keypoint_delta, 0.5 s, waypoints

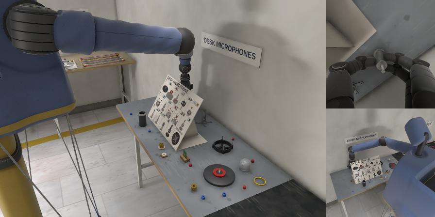R 127 745 1528, 2 100 7, 36 -8 93, 13, tips 0 -20 158, 15 15 160, -15 16 161. Base. Camera 797, -1 45 89, 100 3 0

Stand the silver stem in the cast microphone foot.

R527439452503499513476501490t500509496i500493497m500492496 B500500500
